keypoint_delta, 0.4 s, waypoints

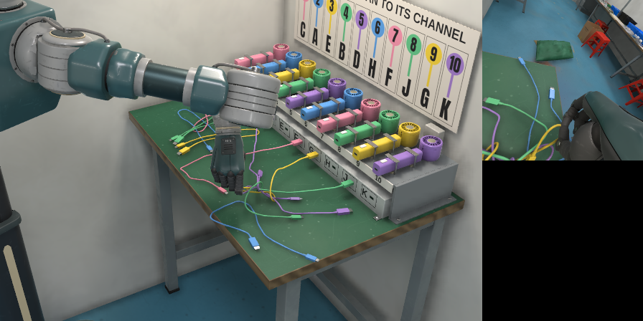R -3 817 1112, 10 99 7, -5 7 -100, 0, tips 18 46 104, 19 55 106, 7 45 63, -10 43 56, -22 42 51. Base. Camera 892, 0 55 83, 100 0 0

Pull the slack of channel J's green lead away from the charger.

R523498500449501500452501500t502516489i503484489m500500500r500500500l500500500 B500500500
